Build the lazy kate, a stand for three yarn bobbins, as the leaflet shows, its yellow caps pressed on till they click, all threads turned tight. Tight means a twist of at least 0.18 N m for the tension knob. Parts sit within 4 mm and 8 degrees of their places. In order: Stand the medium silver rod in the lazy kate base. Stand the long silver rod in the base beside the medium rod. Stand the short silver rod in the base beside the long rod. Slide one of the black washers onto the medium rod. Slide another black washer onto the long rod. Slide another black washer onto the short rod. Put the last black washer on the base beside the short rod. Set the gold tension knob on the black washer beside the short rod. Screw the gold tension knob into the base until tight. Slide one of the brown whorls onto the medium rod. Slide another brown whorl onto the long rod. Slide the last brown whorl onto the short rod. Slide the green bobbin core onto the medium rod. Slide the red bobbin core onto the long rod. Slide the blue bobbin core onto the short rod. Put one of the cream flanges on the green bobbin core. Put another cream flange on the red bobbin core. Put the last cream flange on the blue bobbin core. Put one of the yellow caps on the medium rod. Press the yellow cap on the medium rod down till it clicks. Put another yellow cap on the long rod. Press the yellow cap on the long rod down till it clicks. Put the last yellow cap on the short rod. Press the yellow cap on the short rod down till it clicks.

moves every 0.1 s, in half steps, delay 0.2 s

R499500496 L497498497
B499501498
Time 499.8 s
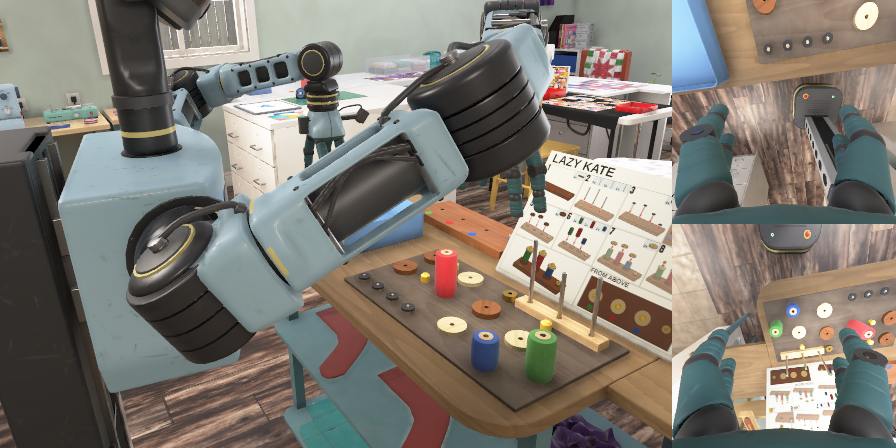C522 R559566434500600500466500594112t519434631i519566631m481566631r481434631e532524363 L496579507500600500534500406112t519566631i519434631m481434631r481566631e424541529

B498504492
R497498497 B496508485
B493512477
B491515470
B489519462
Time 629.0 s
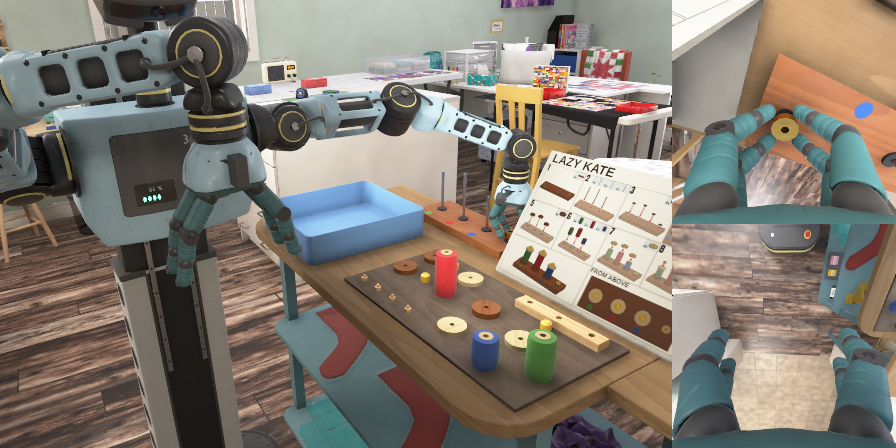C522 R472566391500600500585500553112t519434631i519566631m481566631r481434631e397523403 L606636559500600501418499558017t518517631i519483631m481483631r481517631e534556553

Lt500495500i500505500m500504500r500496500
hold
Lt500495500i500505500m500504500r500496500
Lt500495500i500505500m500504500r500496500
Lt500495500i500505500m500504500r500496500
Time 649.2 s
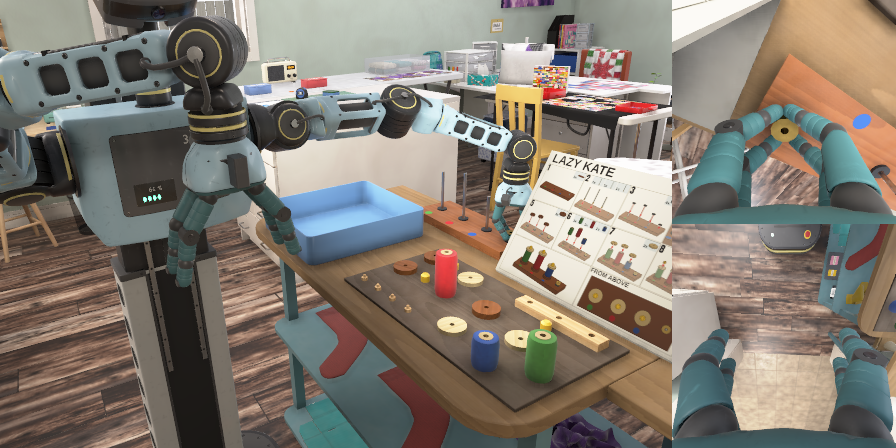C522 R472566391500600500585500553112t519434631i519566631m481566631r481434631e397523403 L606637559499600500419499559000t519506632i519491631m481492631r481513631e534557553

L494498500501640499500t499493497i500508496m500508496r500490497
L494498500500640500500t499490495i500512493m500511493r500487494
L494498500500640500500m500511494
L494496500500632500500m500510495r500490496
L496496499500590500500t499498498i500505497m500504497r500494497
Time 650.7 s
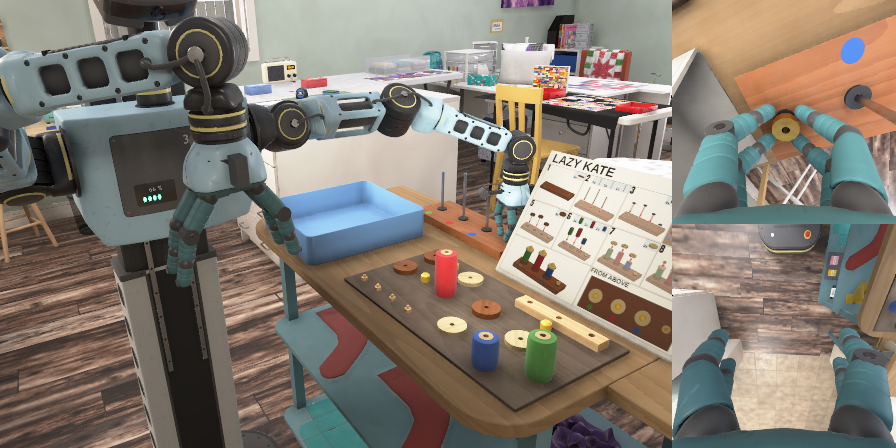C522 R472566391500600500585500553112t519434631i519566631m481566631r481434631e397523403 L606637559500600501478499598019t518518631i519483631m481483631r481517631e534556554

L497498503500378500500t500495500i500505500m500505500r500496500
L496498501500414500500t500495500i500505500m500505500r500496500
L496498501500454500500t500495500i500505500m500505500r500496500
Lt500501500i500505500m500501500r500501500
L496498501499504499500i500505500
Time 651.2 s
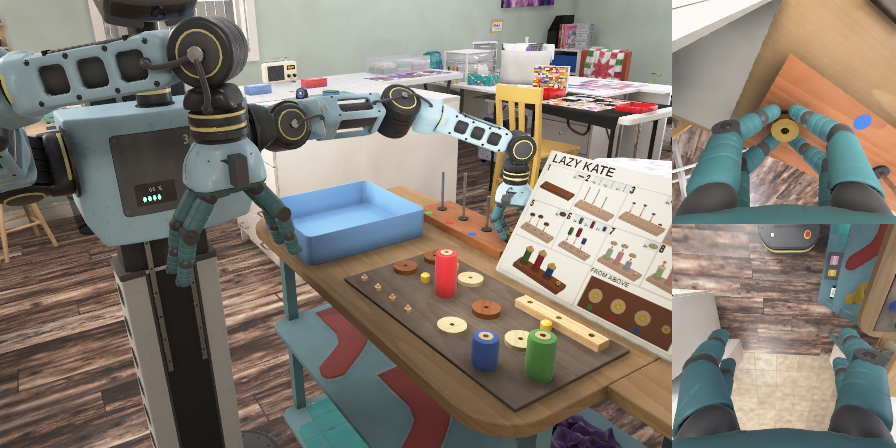C522 R472566391500600500585500553112t519434631i519566631m481566631r481434631e397523403 L606637559500600500413499549006t518511631i519489631m481489631r481512631e534557553

L496498499499546499500t500497499i500502499m500504498r500498499
L494498500500592500500t500493498i500506497m500509497r500492498
L494496500500624500500t500492498i500508496m500510496r500489497
L496496499500636500500t500493497i500509495m500510495r500490496
L496496499500640500500t500493497i500510495m500510495r500490495
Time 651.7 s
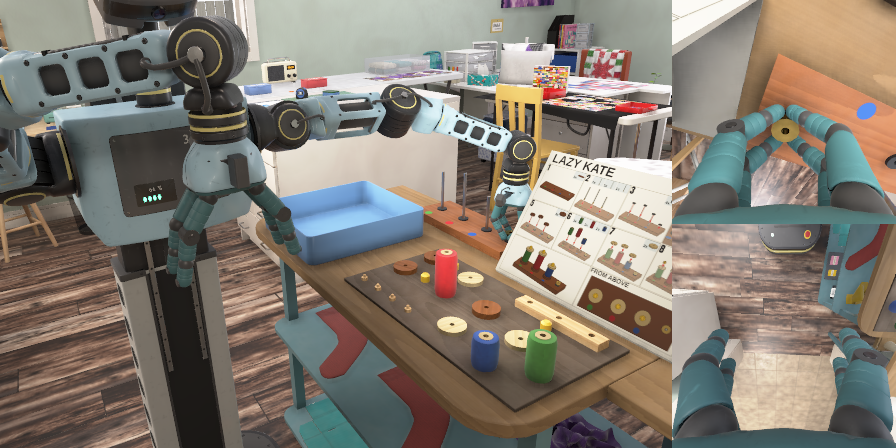C522 R472566391500600500585500553112t519434631i519566631m481566631r481434631e397523403 L606637559500600500431500572000t519509631i519493631m481492631r481510630e534557553

L494496497500640500500i500511495m500510495r500489495
L493496499499640499500
L493496499499632499500i500510495m500509496
L494496500499590499500t499498498i500505497m500504498r500494497
L496496499500542500500t499504500i500496499m500495500r500502499
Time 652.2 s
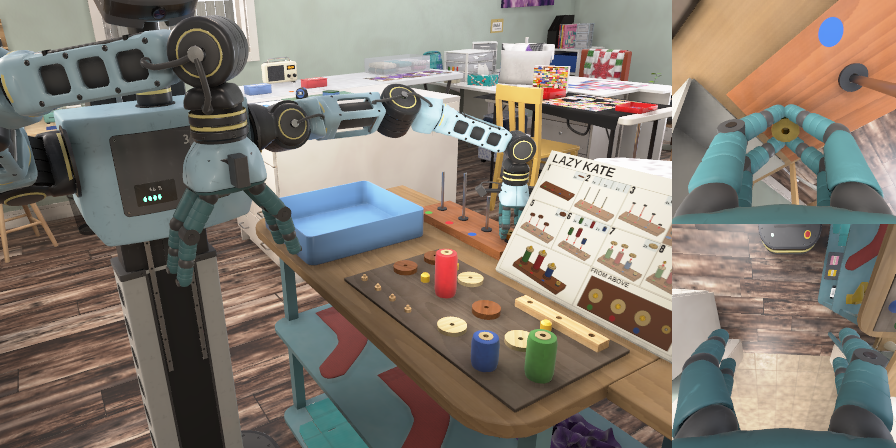C522 R472566391500600500585500553112t519434631i519566631m481566631r481434631e397523403 L606637559500600500527500596000t519507630i519494630m481495629r481509630e534557554

L496496499501502499500t499509501i500490501m500489502r500507501
L496496499501476499500t500509501i500489501m500489502r500508501
L497496500500440500500t500508501i500491501m500490501r500507501
L499498501500406500500t500505501i500496501m500496501r500504501
L497498503500382500500t500501500i500499500m500499500r500501500
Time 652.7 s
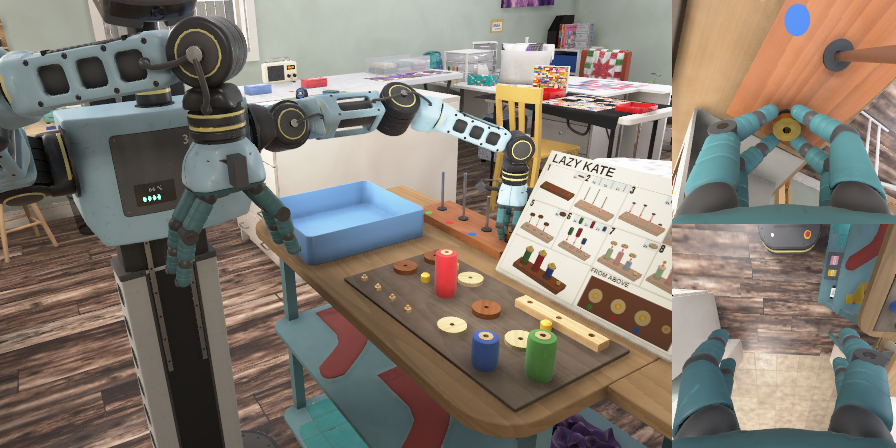C522 R472566391500600500585500553112t519434631i519566631m481566631r481434631e397523403 L606637559500600500545500589015t519516631i519485631m481486631r481515631e533556554

L496498501500372500500t500499500i500501500
L496498501500370500500t500498500r500499500
L496498501500370500500t500495500i500505500m500505500r500495500
L496498501500370500500t500495500
L497498503500378500500t500495500i500505500m500505500r500495500
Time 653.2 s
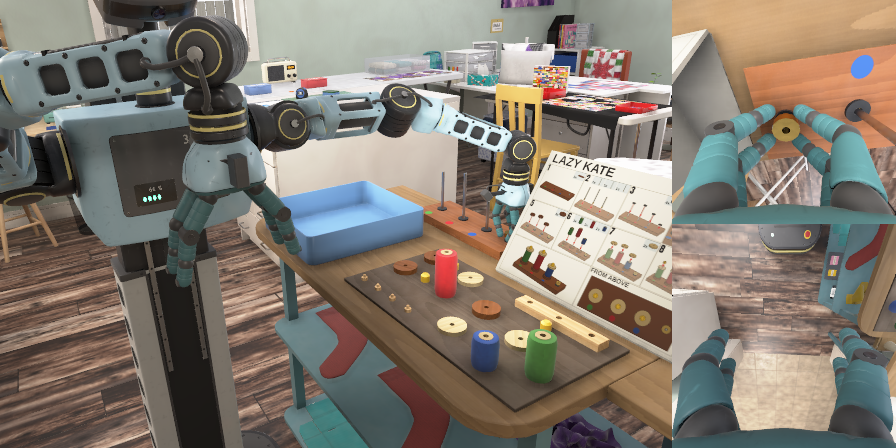C522 R472566391500600500585500553112t519434631i519566631m481566631r481434631e397523403 L606637559500600500460500592017t519517631i519483631m481483631r481517631e534557553

L496498501499414499500t500495500i500505500m500505500r500501500
L496498501499454499500t500495500i500505500m500505500
Lt500495500i500505500m500501500
L494496500500504500500t500494500i500505500m500499500
L494498500500546500500t500498499i500502499m500503499r500497499
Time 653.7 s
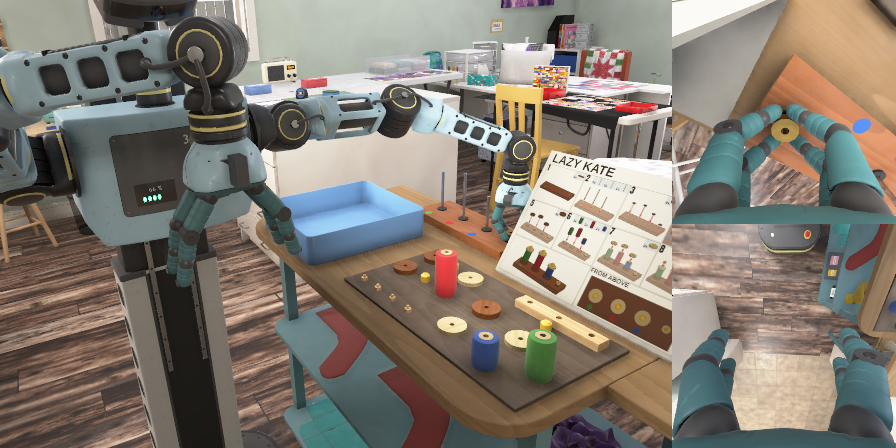C522 R472566391500600500585500553112t519434631i519566631m481566631r481434631e397523403 L606637559500600500412500547002t519509631i519491631m481490631r481514631e534557553

L496498499500592500500t500495498i500507497m500510497r500491498
L496498499500624500500t500492496i500512494m500515494r500486495
L496496499501636499500i500513494m500514494r500487495
L494496500501640499500t499492496i500513494
L493496499500640500500
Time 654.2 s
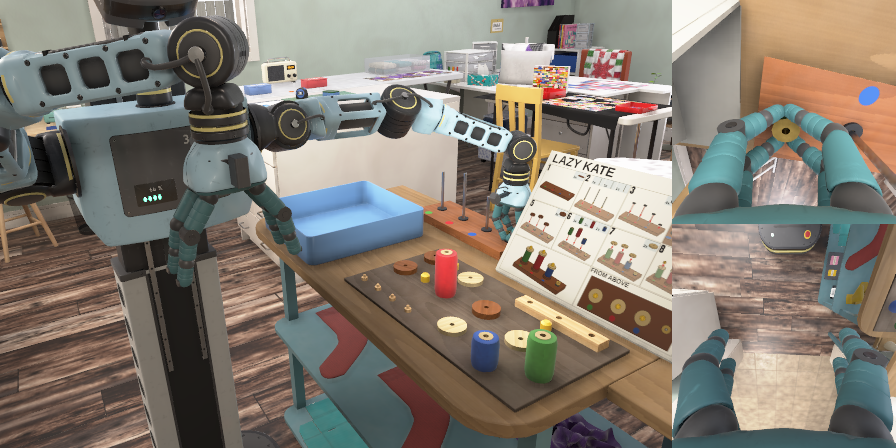C522 R472566391500600500585500553112t519434631i519566631m481566631r481434631e397523403 L606638559500600500447500585000t519506631i519494631m481495630r481510630e534557553

L493496499500640500500
L494496500500632500500
L494496500500594500500
L496496499500550500500
hold
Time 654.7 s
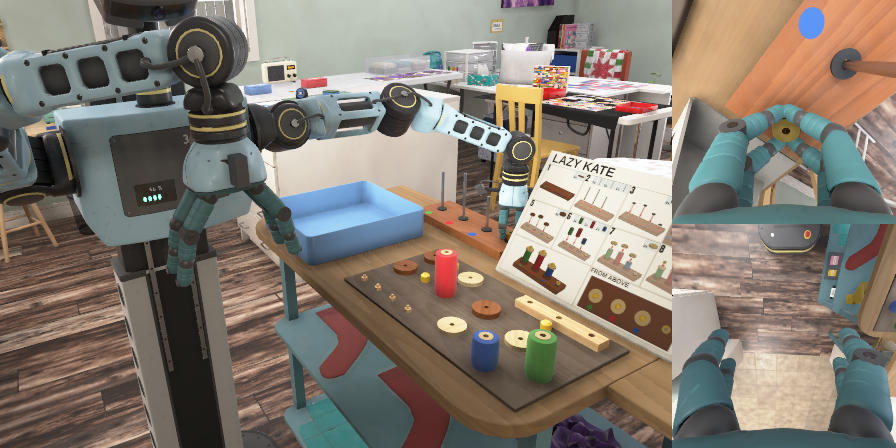C522 R472566391500600500585500553112t519434631i519566631m481566631r481434631e397523403 L606638559500600500544500590000t519504630i519495630m481496630r481509630e533556554

Lt499495497i500510495m500508496r500491496
Lt499494497i500511494m500510495r500490495
hold
L497496500499498499500t499495498i500509495m500508496r500491496
L497496500499494499500t499502500i500501498m500500499r500497499
L497496500500486500500t499509501i500492501m500491501r500504501
L497496500500478500500t499511501i500489501m500488501r500507501
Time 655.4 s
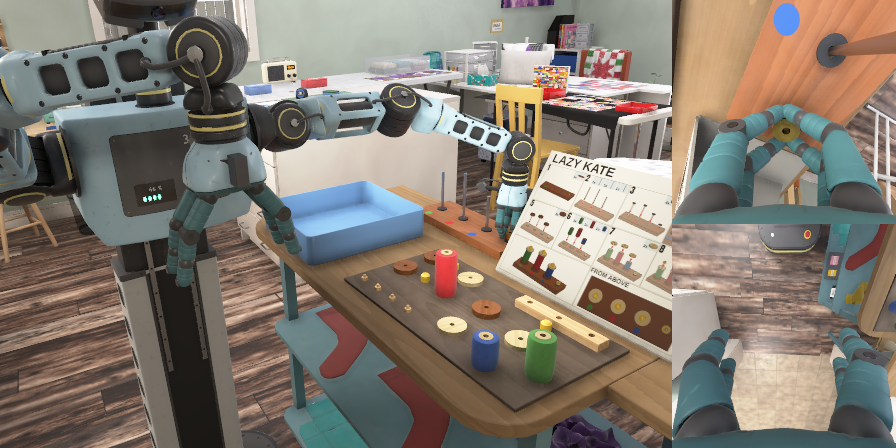C522 R472566391500600500585500553112t519434631i519566631m481566631r481434631e397523403 L606638559500600500555500583000t520505630i519495630m481496630r481509630e534557554

L496496499500456500500t499511501i500489501m500488501r500508501
L497498500500422500500t499508501m500492501
L496498501500392500500t499505500i500498500m500497500r500502500
L496498501500376500500t500501500
L496498501500372500500t500498500m500501500
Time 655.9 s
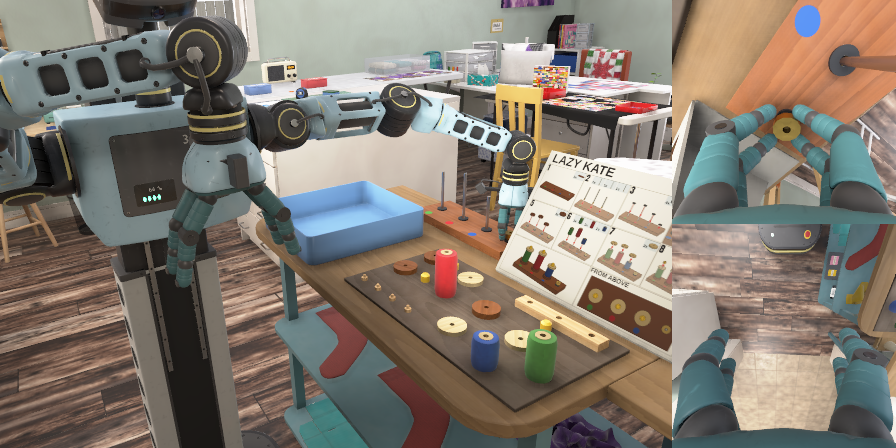C522 R472566391500600500585500553112t519434631i519566631m481566631r481434631e397523403 L606637559500600500533500594018t519518631i519483631m481483631r481517631e534557554

L496498501500370500500
L496498501500370500500t500495500i500505500m500504500r500495500
L497498503500370500500t500495500m500504500
L497498503500394500500t500495500i500505500m500504500
L496498501500434500500t500495500i500505500m500504500r500495500
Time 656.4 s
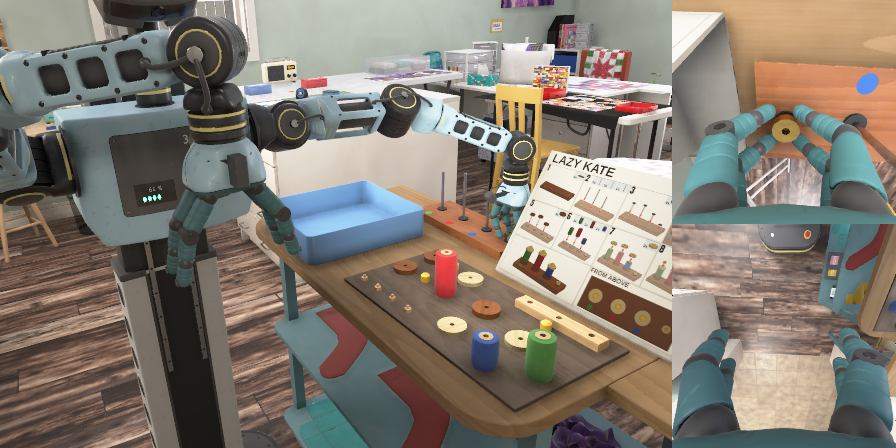C522 R472566391500600500585500553112t519434631i519566631m481566631r481434631e397523403 L606637559500600500443500582016t518516631i519484631m481484631r481516631e534557553

L496496501t500495500i500505500m500504500r500495500
Lt500494500i500505500m500505500r500495500
L497496500501524499500t500494500i500505500m500505500r500495500
L496498499501570499500i500505500m500505500r500494500
L496498499499610499500m500506499
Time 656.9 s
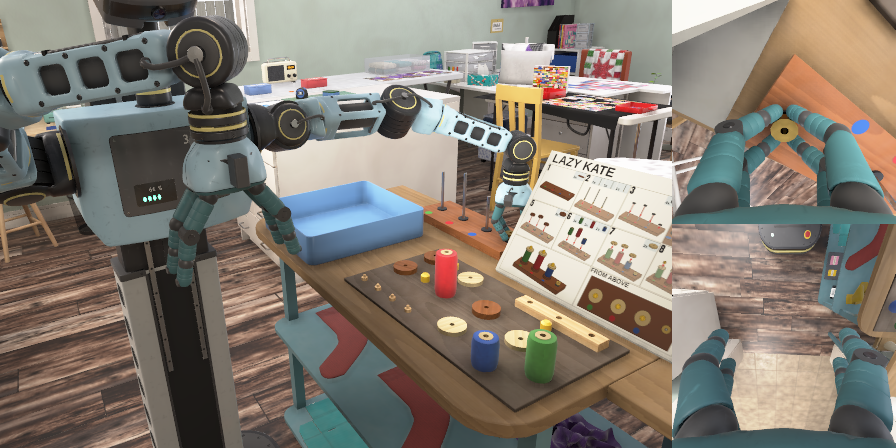C522 R472566391500600500585500553112t519434631i519566631m481566631r481434631e397523403 L606637559499600500411499546002t518509632i519491631m481489631r481510631e534557553

L496498499500632500500t500494497i500506497m500506497r500493496
L496498499500638500500t500491496i500511494m500510495r500488494
L494498497500640500500t500489494i500515492m500514493r500485492
L494498497500640500500m500512494
L494496497500640500500t499491496
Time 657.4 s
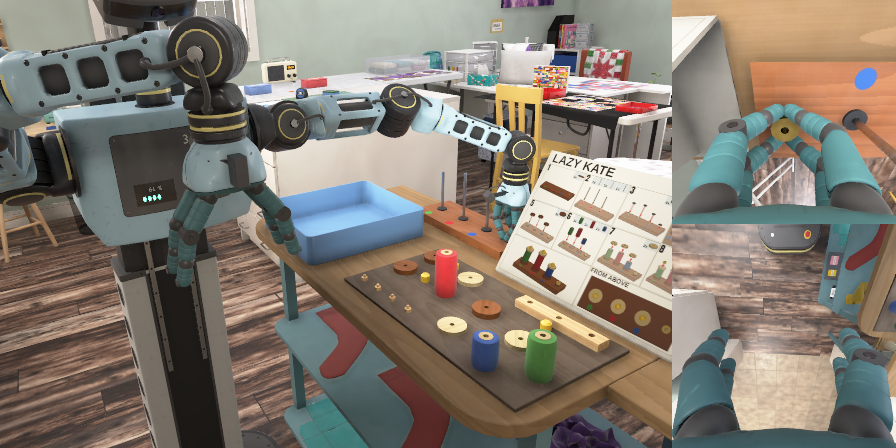C522 R472566391500600500585500553112t519434631i519566631m481566631r481434631e397523403 L606637559500600500465500594000t519506632i519493632m481493631r481508632e534557554

L496496499500614500500t499495498i500510495m500509496r500488494
L496496499t499503500i500502498m500501499r500496497
L496496499500520500500t499511501i500492500m500492501r500505499
L496496499500490500500t499513501i500489500m500489501r500508500
L496496499500458500500t499512501i500489501m500488501r500508500
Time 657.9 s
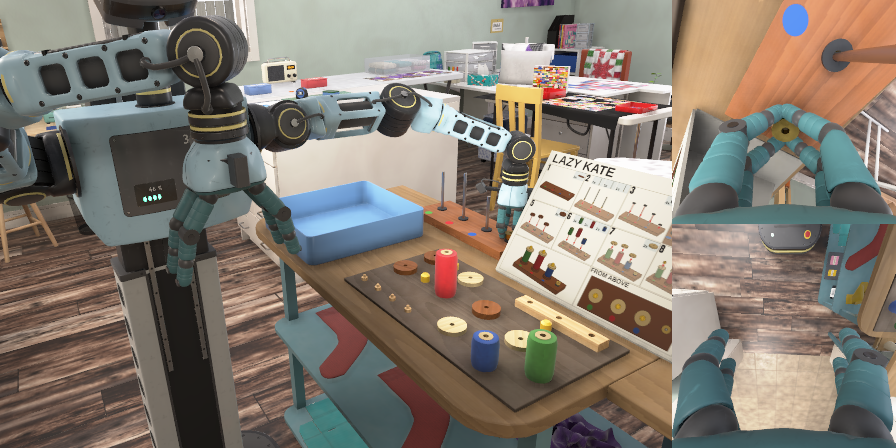C522 R472566391500600500585500553112t519434631i519566631m481566631r481434631e397523403 L606638559500600500551500586000t520504630i519494631m481495630r481509631e534557554

L497498500500420500500t499508500m500493500r500507500
L497498503500392500500i500498500m500498500r500502500
L497498503500376500500t500499500
L497498503500372500500
L496498501499370499500
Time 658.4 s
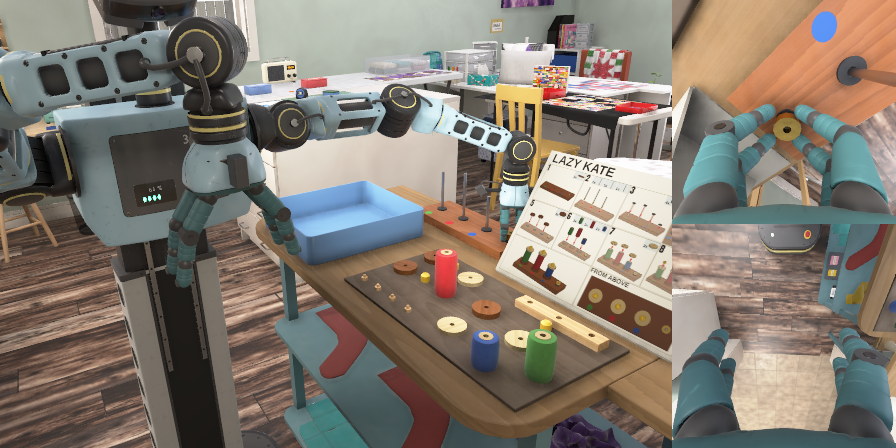C522 R472566391500600500585500553112t519434631i519566631m481566631r481434631e397523403 L606637559500600500516500599020t518519631i519483631m481483631r481518631e534557553

L496496501500370497500t500495500i500505500m500505500r500495500
L496496501501370499500
L496498501500394500500t500495500i500505500m500505500r500495500
L496498501500434500500t500495500i500505500m500505500r500495500
Lt500495500i500505500m500505500r500500501
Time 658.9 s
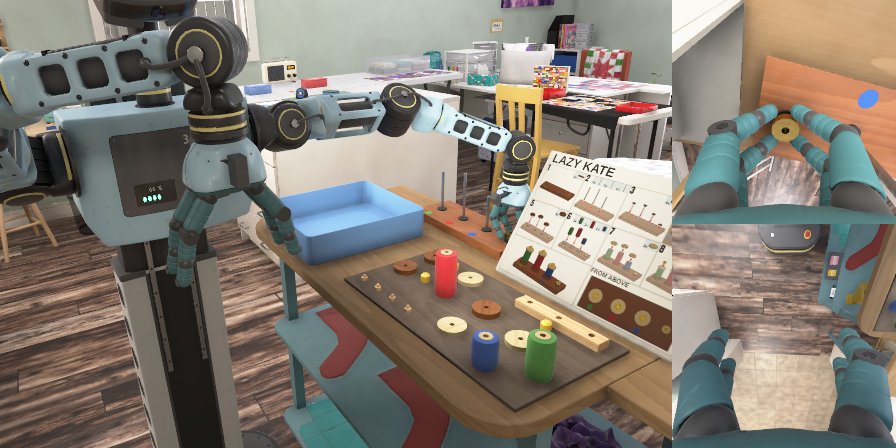C522 R472566391500600500585500553112t519434631i519566631m481566631r481434631e397523403 L606637559500600500428500570011t519514631i519487631m481486631r481514631e534556554

Lt500495500i500505500m500499500r500501500
L496498499500524500500t500495500i500505500m500498500
L496498499500570500500t500498499i500503499m500504499r500495499
L496498499500610500500t500495497i500508496m500511496r500489496
L496498499500632500500t500492496i500512494m500516494r500484494
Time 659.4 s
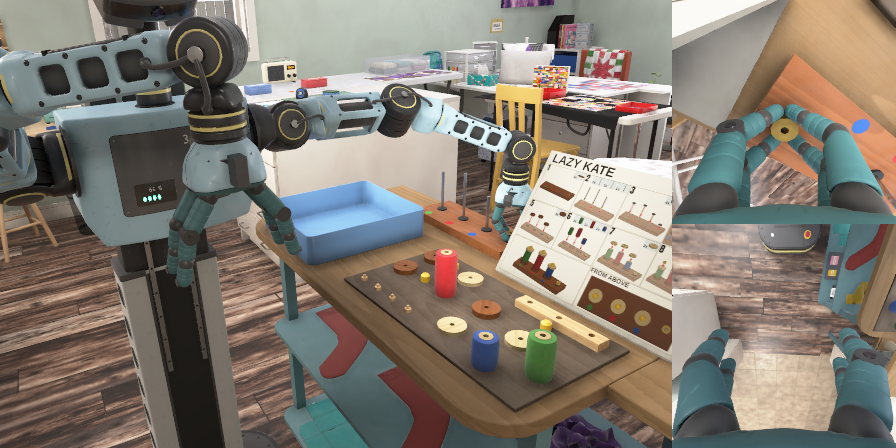C522 R472566391500600500585500553112t519434631i519566631m481566631r481434631e397523403 L606637559500600501413500549000t519508632i519492631m481489631r481512631e534557553

L494498500500638500500i500513494m500515494r500485494
L496496499500640500500
L494496497500640500500
L494496497500640500500m500510495
L496496499500614500500t499494497i500510495m500508496r500489495
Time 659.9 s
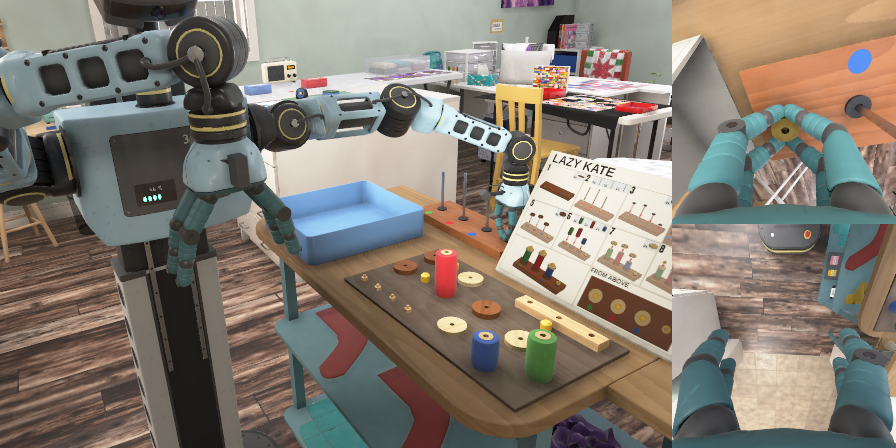C522 R472566391500600500585500553112t519434631i519566631m481566631r481434631e397523403 L606638559500600500485500599000t519506630i519494631m481495630r481508631e534557554

L496496499t499500499i500502498m500500499r500496498
L496496499500518500500t499508500i500493500m500491501r500505500
L496496499500488500500t499510500i500490500m500489501r500508500
L496496499499458499500t499509501i500489501m500488501r500508500
L497498500499422499500t499507501m500493501
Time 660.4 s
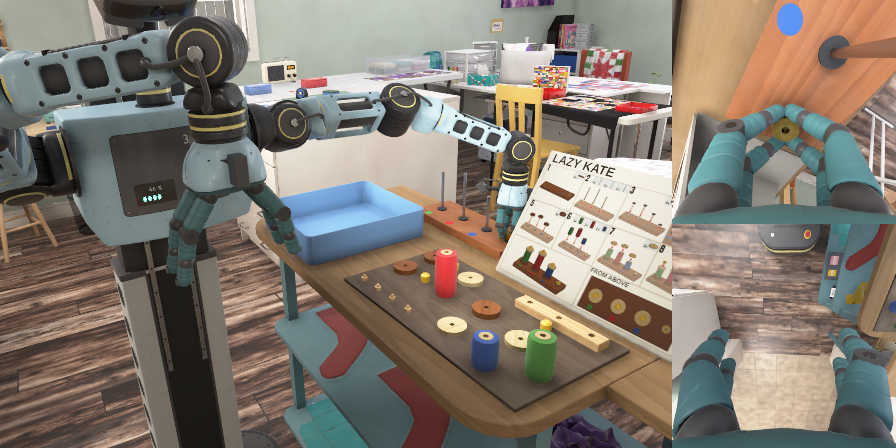C522 R472566391500600500585500553112t519434631i519566631m481566631r481434631e397523403 L606638559500600500552500585000t519509630i519493630m481493630r481510631e533556554

L497498503500392500500i500498500m500497500r500502500
L497498503500376500500t500501500
L497498503500372500500t500498500m500501500
L496498501500370500500
L496498501500370500500t500495500i500505500m500505500r500496500
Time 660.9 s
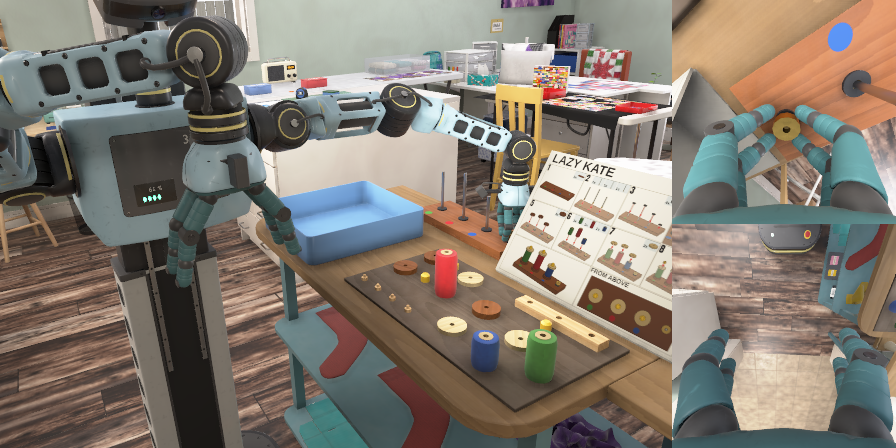C522 R472566391500600500585500553112t519434631i519566631m481566631r481434631e397523403 L606637559500600500497500600020t518519631i519483631m481483631r481517631e534557554

L496498501500370500500t500495500
L496498501500394500500t500495500i500505500m500505500r500496500
L496498501500434500500t500495500i500505500m500505500r500496500
Lt500495500i500505500m500502500r500496500
Lt500494500i500505500m500499500r500501500
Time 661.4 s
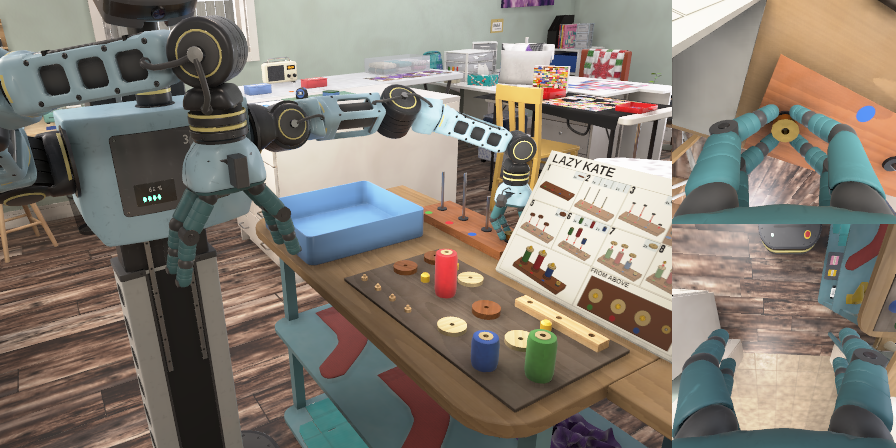C522 R472566391500600500585500553112t519434631i519566631m481566631r481434631e397523403 L606637559500600500418499557009t518513631i519487631m481487631r481514631e534557553

L497496500499524499500t500494500i500505500
L497496500499570499500t500498499i500502499m500504499r500498499
L496498499499610499500t500495497i500507497m500510497r500491497
L496498499501632499500t500492495i500511494m500514494r500486495
L494496500501638499500t500491496i500513494m500514494r500485494
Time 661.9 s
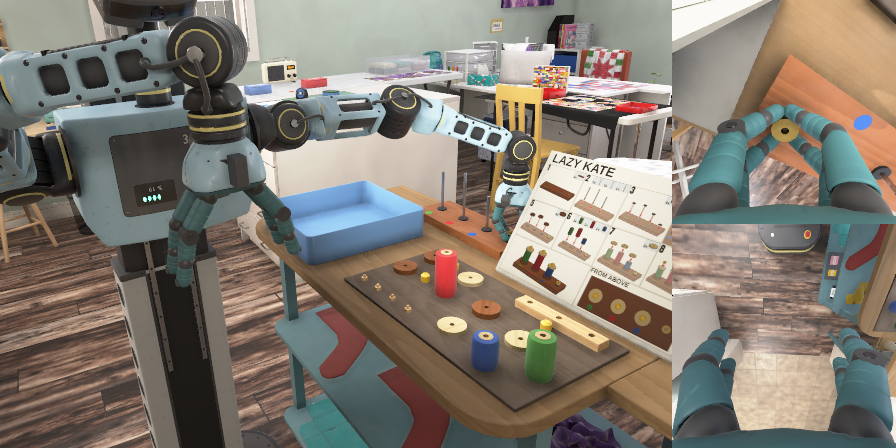C522 R472566391500600500585500553112t519434631i519566631m481566631r481434631e397523403 L606637559500600500419500559000t518507632i519493631m481488631r481513631e534557553

L494496500500640500500
L496496499500640500500
L494496497500642500500
L494496497500616500500
L496496499500572500500
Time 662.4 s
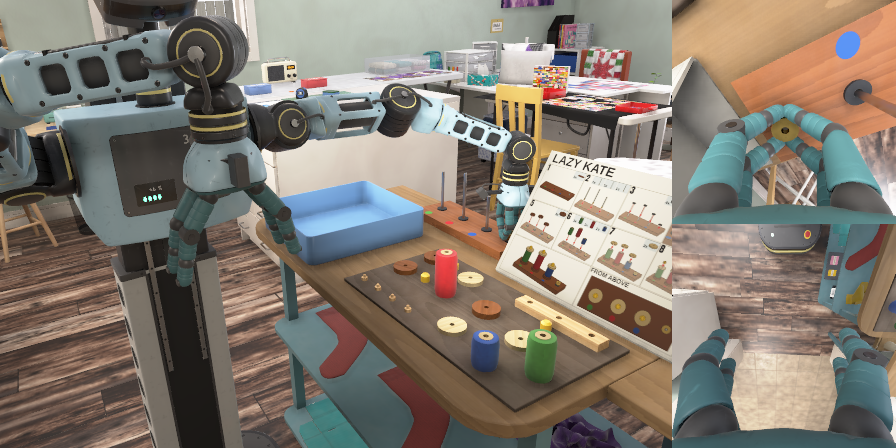C522 R472566391500600500585500553112t519434631i519566631m481566631r481434631e397523403 L606638559500600500506500600000t519506631i519494631m481495629r481509630e534557554

hold
hold
hold
hold
L496496499499496499500t499493496i500512494m500508496
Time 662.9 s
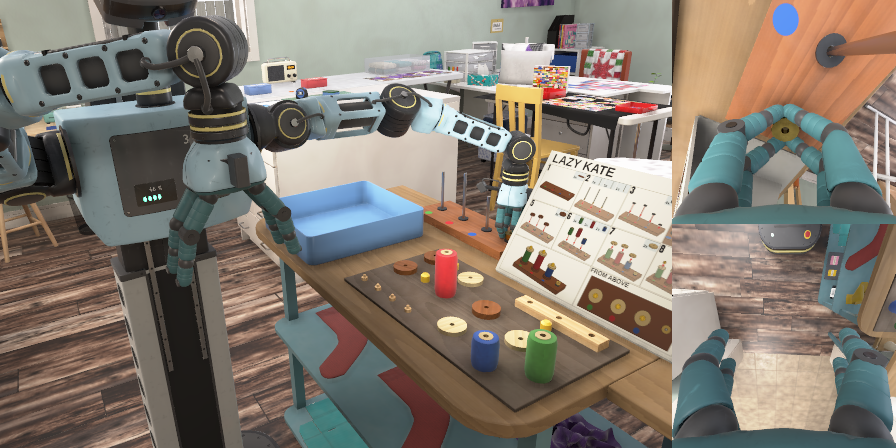C522 R472566391500600500585500553112t519434631i519566631m481566631r481434631e397523403 L606638559500600500556500583000t519506631i519494631m481495629r481509630e534557554

L496496499499490499500t499497498i500507496m500504498r500493497
L496496499500482500500t499505499i500497499m500495500r500501499
L497496497500470500500t499510501i500490501m500489502r500507501
L497496497500438500500t499510501i500489501m500489502r500508501
L497496500500406500500t499508501i500490501m500490502r500508501
L496498501500382500500t500505500i500496500m500496500r500503500
